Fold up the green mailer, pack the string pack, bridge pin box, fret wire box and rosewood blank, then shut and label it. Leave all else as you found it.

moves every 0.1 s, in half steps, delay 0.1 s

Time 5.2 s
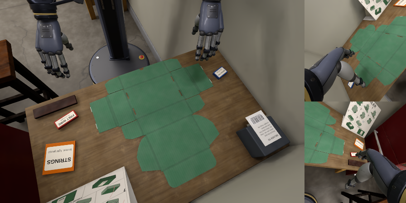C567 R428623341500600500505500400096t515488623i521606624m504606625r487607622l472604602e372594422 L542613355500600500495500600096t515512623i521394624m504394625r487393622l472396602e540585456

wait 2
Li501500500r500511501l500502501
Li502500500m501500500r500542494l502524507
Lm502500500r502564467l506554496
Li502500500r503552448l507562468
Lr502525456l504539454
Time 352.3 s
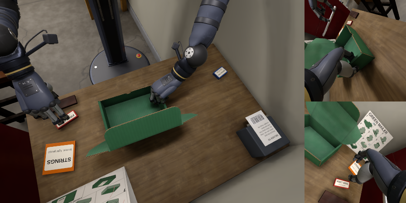C567 R431623295504600492550491414051t515514624i524580625m506580626r490540566l478539559e373606379 L512650317508597477594500533005t514460622i523440625m506440624r490457556l478458551e551555393

Rt500486500i500516498m500509499r500499505l501499501
Rt498470496i499530493m500524496r499509529l501498514 Lt501487495i499506498m500508497
Rt498460489i498539486m498540488r495546547l497520540
Rt500464483i497534484m498538485r495577537l492562540
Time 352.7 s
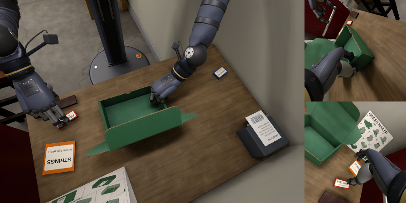C567 R431623295504600492550491414090t514494624i523602622m506596624r489542584l479537568e373606379 L512650317508597477594500533005t514460622i523440625m506440624r490457556l478458551e551554393

Rt501477485i498521488m498524488r499575512l489584510
Rt502490491m499513492l491566486
Rr503517493l498531479
Rt501498497m500503498r501511494l501509491
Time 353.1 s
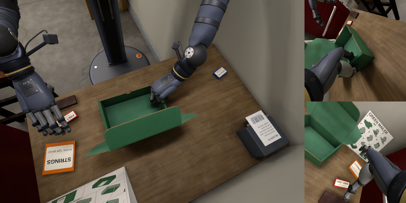C567 R431623295504600492550491414096t515465608i521629608m504629609r487622609l468620589e373606379 L512650317508597477594500533005t514460622i523440625m507441624r490457556l478458551e551554393

R493508476502508499500t500507506i500495504m500495504r500500503l503498502 Lt500493497i500503499m500504498
R480524429506524498500t500510508m500490508r500498503l503493508 Lt500499500i500501500m500501500
R473536404509534496500i500495504m500495504r500495504l501497504 Lt500502500i500498500m500499500
R474538409508532497500t500502502i500496504m500495504r500495503l501497503 Lt500503500i500497500m500497500
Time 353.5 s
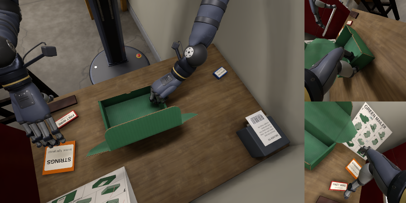C567 R428627285504600495540494409096t515471613i521625611m504624614r488625610l471619590e376605376 L512650317508597477594500533006t514461623i523439625m507440624r490457556l478458551e551554393

R477540424506528498500i500496504m500497503r500496503l501498502 L502500499t500503500i500496500m500496500
R480540436505524497500t500499499i500496503 Lt500510500i500492500m500492500r500501502l500501501
R484542445503520498500t500501500i500497502 L500488500t500511501i500492500m500492500r500502503l500501504
R485544454503516501500t500500499i500497501m500499500 L500474500t500510502i500495501m500494501r500501503l500501503
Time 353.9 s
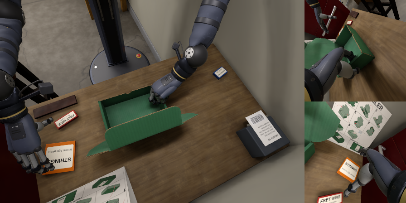C567 R424636270507600500521499402096t515472614i521621615m504620617r488620613l472617593e384601367 L513650317508597477594500533019t514468623i523433625m507434624r490457557l478459551e551554393

R489542466502512499500t500505503i500495503m500498501 L500456500t500506501r500503504l501501506
R492532478500508500500t500501501i500499500m500499500 L499442503t501504501r500503504l501501504
R496518491t500504503i500497502m500498501 L498442501500498500500r500502504l501501504
Rt500511505i500493503m500496501 L496458501499496503500i501499500l500500502
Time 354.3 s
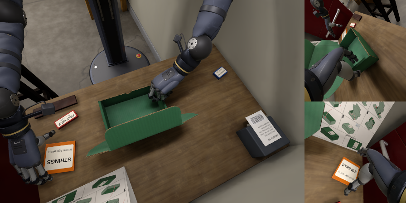C567 R422643263507600501513500401096t515475616i521617617m504619618r488620613l472617593e388597362 L513639317508597477594500533031t515476624i523430626m507430625r490461562l479461557e553547393

R500502500t500498499i500502499m500501499 L492472498499488506500t500501500r500500502
Rt500496498m500503499 L489478495501480509500r500500502l500500501
L483480493501472512500m500499500
L477482491500464514500r500499501
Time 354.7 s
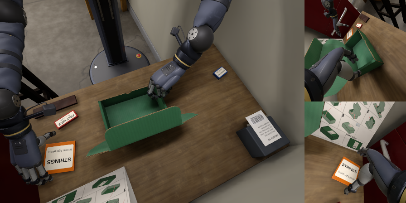C567 R422644263507600501513500401096t515475616i521618616m504619617r488620613l472617593e389597362 L511633316506597478590505544033t515477624i524429626m507430625r490461565l478461559e555540394

L473484492500456517500r500499501
L469486490499448520500
L465488488499440523500
L462490487498432526500
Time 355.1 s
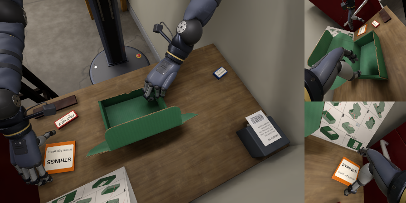C567 R422644263507600501513500401096t515474615i521619616m504620617r488620613l472617593e389597362 L504630314500598479567516572034t515477624i524429626m507429625r490460566l479461559e553535392

L458492485498428528500e471496479
L455494485499424530500e484532487
L465500492501440523500e495544496
L486502497501470509500e496528498
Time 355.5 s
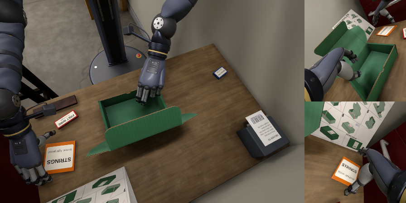C567 R422644263507600501513500401096t515474615i521619616m504620617r488620613l472617593e389597362 L494628311491597476516526595034t515477624i524429626m507429625r490460566l479461559e548535388

Re500502500
hold
hold
hold
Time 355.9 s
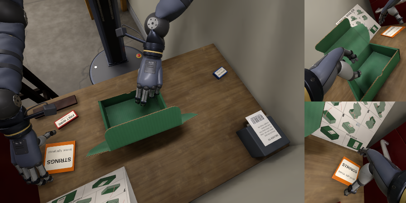C567 R422644263507600501513500401096t515474615i521619616m504620617r488620613l472617593e389598362 L494629311491596475508526596034t515477624i524429626m507429625r490460566l479461559e547538388

L498500501
hold
R498498501
hold
hold
